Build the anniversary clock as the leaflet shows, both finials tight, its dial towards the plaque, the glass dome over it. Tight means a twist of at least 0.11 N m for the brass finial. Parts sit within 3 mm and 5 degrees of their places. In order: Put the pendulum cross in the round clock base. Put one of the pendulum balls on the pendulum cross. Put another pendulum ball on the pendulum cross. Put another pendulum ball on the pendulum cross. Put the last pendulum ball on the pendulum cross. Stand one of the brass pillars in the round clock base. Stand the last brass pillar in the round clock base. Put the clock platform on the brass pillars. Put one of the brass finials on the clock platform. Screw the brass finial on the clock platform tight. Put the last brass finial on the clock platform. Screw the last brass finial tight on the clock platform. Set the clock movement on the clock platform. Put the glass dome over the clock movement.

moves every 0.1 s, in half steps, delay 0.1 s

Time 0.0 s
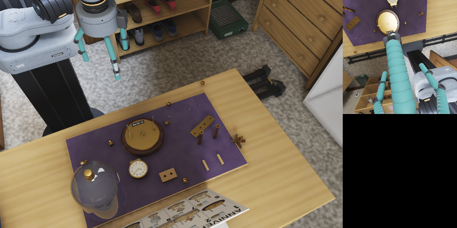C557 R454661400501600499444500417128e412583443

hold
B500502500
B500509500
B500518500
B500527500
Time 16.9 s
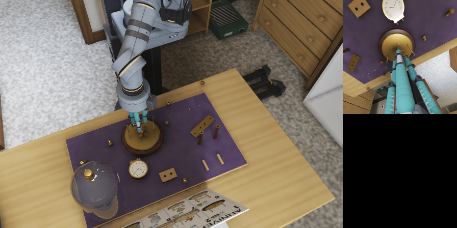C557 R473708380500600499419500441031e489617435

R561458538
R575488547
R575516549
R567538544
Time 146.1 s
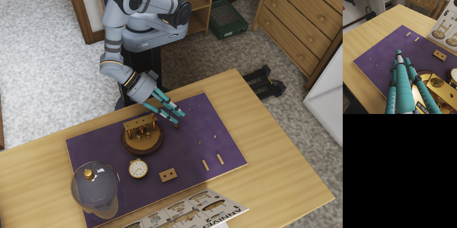C557 R505722391574559468515439422029e467626436

R500500500481480523500
R500500500481478523500
R500502500481478523500
R500502500482478522500
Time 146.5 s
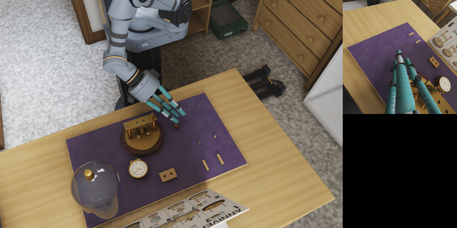C557 R505722391568567470538433436029e473622438

R500502500483478523500
R500502500485478522500
R500502500485476522500
R500502500484474521500
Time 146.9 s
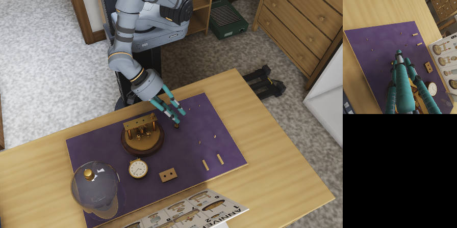C557 R505722391561575474559435453029e478619441

R500502500486474520500
R500504500487474521500
R500504500487474521500
R500502500488474519500
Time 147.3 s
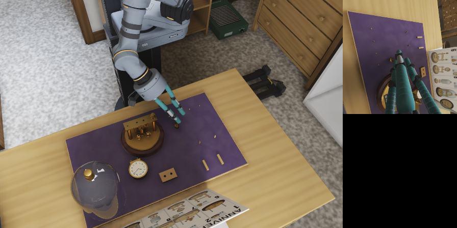C557 R505723391555580477575441471029e483618442

R498502501488474519500e520498514
R500504500489472520500
R500504500489472520500
R500504500490472519500
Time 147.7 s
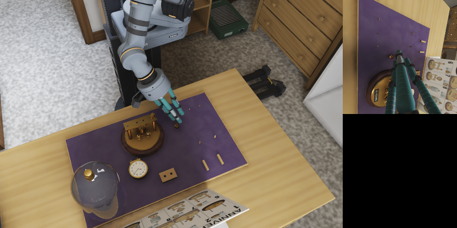C557 R505723391547586480587451493029e487617444

R500504500492470518500
R500504500492470518500
R497504499492470518500
R500502500494470517500
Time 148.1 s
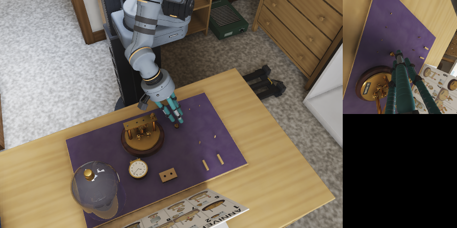C557 R505724391537592484592466519029e491616444

R500502500494470517500
R500504500494470517500
R500504500496468516500
R497504499497468518500
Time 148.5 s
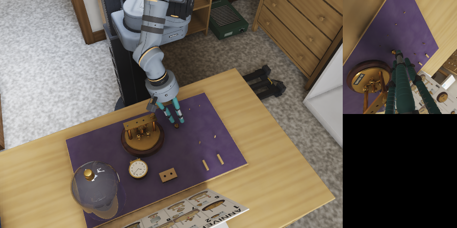C557 R505725391528595488588480542029e495616443

R498506501498468517500
R501506502497468515500
R500504500499468514500
R500504500499468514500
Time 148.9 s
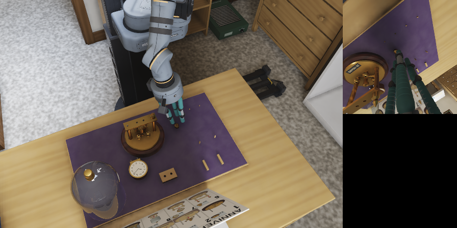C557 R505726391518598492577491563029e498616442

R500506500500468516500
R500506500502466515500
R499506498503466512500
R497506499503468512500
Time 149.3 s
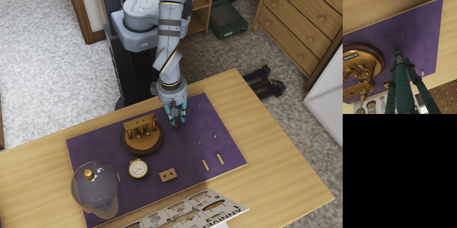C557 R505727391510599496561497579029e502617440

R498508501503470512500
R501512502503472512500
R500518500503480510500
R500524500502490503500
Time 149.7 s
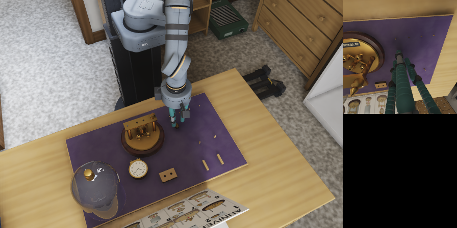C557 R505729391501600500542500591029e505619437

R500522500
hold
hold
hold
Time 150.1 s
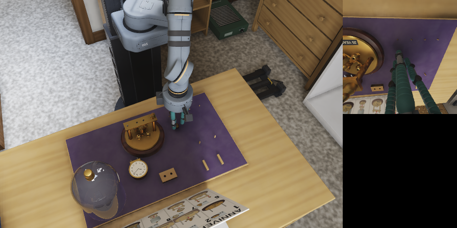C557 R505733391500600500540500592029e505620436

hold
hold
R502510499500500500503
R503518501497500499500
R504522500
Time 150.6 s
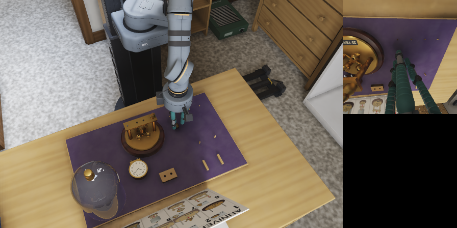C557 R505735391500600500540500592032e505621435

R502520499
R499518498
R499514498
R500508500
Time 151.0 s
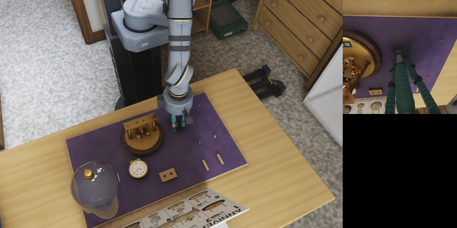C557 R505739391500600499540500592032e505623433

Re501508506
hold
hold
R500500500500500500468
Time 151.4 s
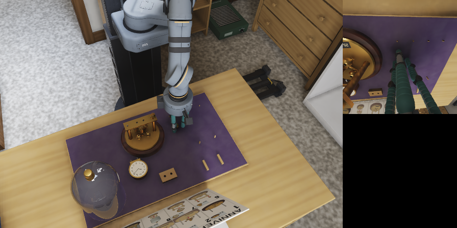C557 R506739391500600499540501592032e505624434

hold
hold
hold
hold
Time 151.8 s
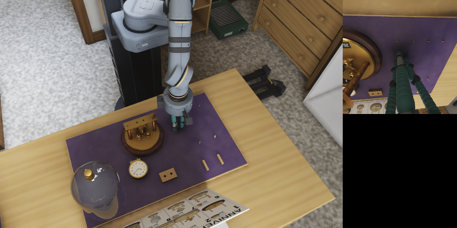C557 R505739391500600499540501592017e505624434

hold
hold
hold
R500498500
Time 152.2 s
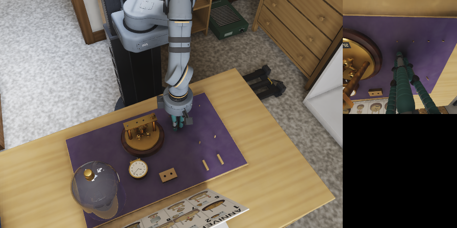C557 R505739391500600499540501592016e505624434

R500488500500492500500
R500472500500484500500
R500454500500476500500
R500440500500468500500
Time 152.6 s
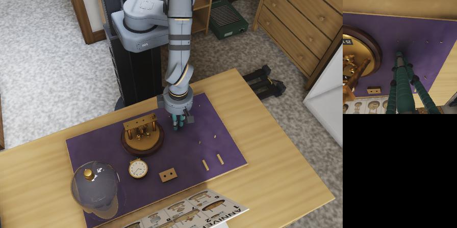C557 R506735391500600499532501595016e505621437

R500436500502466499500
R500436500503466501500
R500436500501464502500
R500434500500464500500
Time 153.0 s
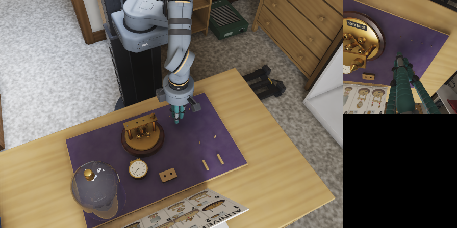C557 R506720391500600499506501600016e505614443

R497436499502466499500
R494440497502464499500
R490450494503464501500
R484456493501466502500
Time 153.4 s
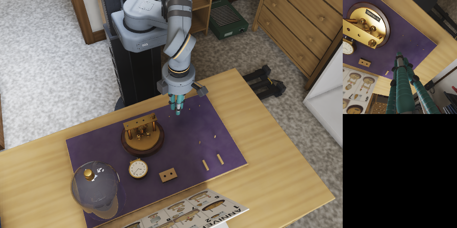C557 R505706391500600499478501598016e504610446

R476462491500466500500
R472468488502464499500
R466476485502464499500
R460484484500464500500
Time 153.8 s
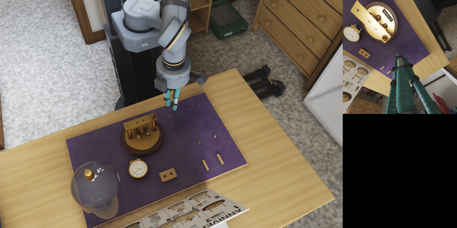C557 R499698389500600499453501588016e500608445

R455492482500466500500
R450496481500466500500
R445500476500464500500
R442504476500464500500
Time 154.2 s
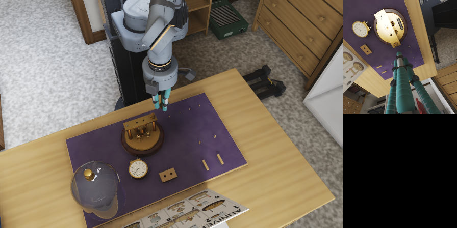C557 R489696384500600499431501572016e494608441

R443506477500466500500
R445504476498466501500
R445504476498464501500
R446508478500464500500
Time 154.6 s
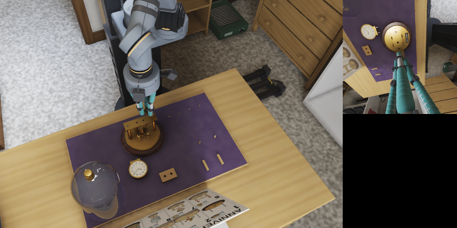C557 R475698379500600499412501547016e487609435

R446510478500464500500
R451512480498466501500
R461518485498468501500
R476524491500472500500
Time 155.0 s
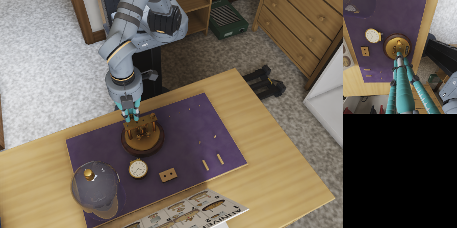C557 R465700375500600499403500525016e481611430

R488524495500480500500
R496518498498488501500
R500510500498494501500
hold
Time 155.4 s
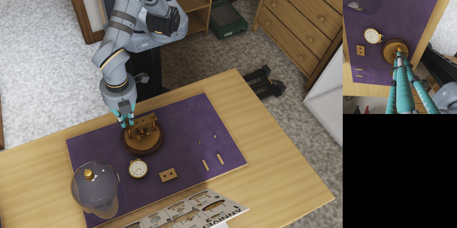C557 R462705374500600499401500512016e479612428

hold
hold
hold
R500502500502500499500
R498508501
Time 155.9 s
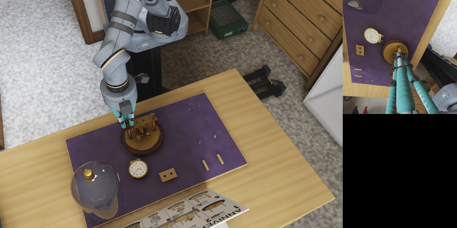C557 R462705374500600499401500512016e479612428

R498510501502500499500
R500510500
R500510500
R500510500
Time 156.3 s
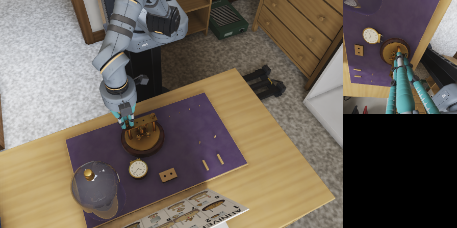C557 R462707374501600500401501512016e479613426

R500506500
hold
hold
R501502502500516500500
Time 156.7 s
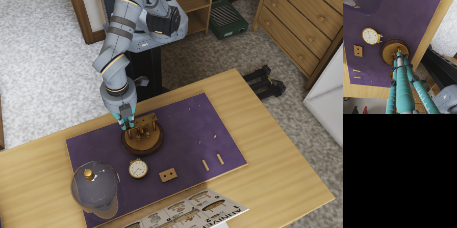C557 R462708374501600500401501512016e479613426

R501502502500536500500
R501502502500562500500
R501502502501588502500e509512499
R501502502501598502500
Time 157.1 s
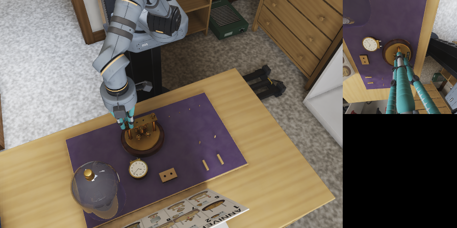C557 R462708374501600500416500555016e480614426

R501502502500600500500
R501502502500600500500
R501502502501602502500
R501502502501602502500
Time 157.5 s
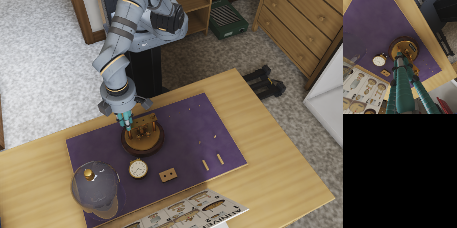C557 R462708374501600500478500598016e481616427

R501502502501600502500
R501502502501602502500
R501502502501602502500
R501502502500600500500
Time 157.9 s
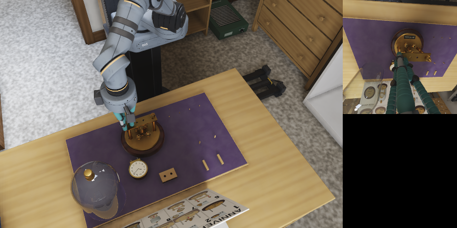C557 R462708374500600500553500585016e481617427

R501502502502600499500
R500502500503602501500
R501502502501600502500e505512501
R501500502501600502500
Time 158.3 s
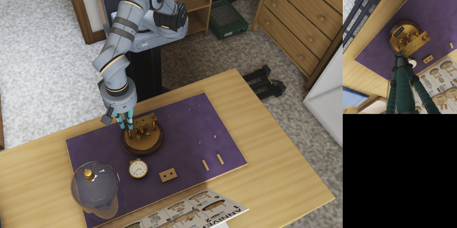C557 R462708374500600500599500514016e482619427

R501500502501598502500
R500500500500588500500
R500500500502570499500
R500500500502538499500
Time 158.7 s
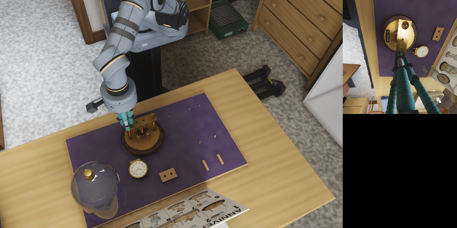C557 R462708374501600500591499459016e482620427

R500500500500512500500
hold
hold
R500500500500500500510
R500500500500500500509
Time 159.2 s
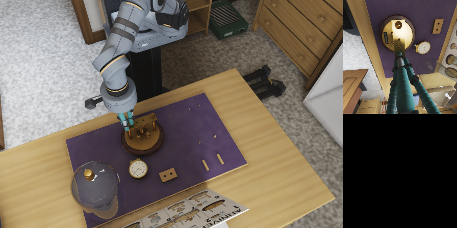C557 R462708374501600500589499454017e482620428

hold
hold
R500500500500496500500
R500500500500484500500
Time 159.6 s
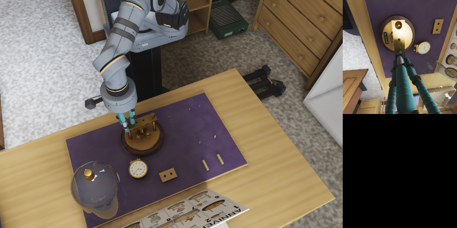C557 R462708374501600500589499455025e482620428

R500500500500466500500
R500500500500436500500
R500500500500408500500
R500500500500396500500
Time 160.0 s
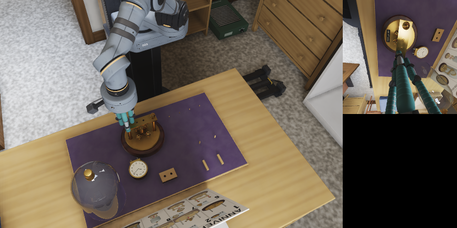C557 R462708374500600500600500490025e482619427

R500500500499394498500
R500500500499394498500
R500500500500394500500e499498498
R502500499500396500500
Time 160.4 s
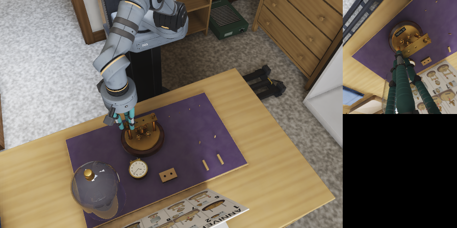C557 R462708374500600500576500565025e481618427

R501500502501394497500
R498500501501394497500
R499500498499396498500
R502500499500396500500
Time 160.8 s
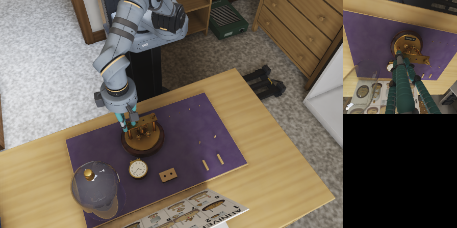C557 R462709374501600500494500600025e480616427

R500500500500396500500
R498500501499394498500
R498500501499394498500
R500500500499394498500
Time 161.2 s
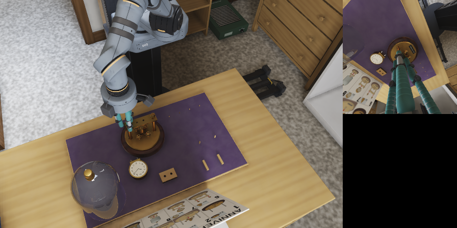C557 R462709374500600500431500572025e480614427

R502500499500394500500e501500497
R500500500500396500500
R501500502502396499500
R500500500502394499500
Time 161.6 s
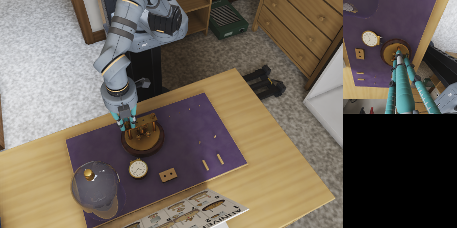C557 R462708374500600500400500500025e479613426

R500502500499396498500
R500500500499396498500
R500498500500394500500
R500500500500394500500
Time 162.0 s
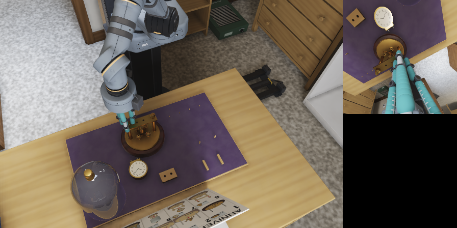C557 R462708374500600500431500427025e478612426

R500500500502396499500
R500500500502396499500
R500500500499396498500
R500500500499410498500
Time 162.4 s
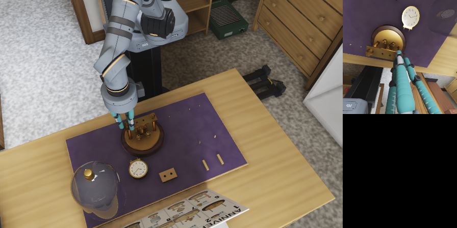C557 R462709374500600500515500401025e476610426

R500500500500430500500e500500500
R500500500500462500500
R500500500500488500500
hold
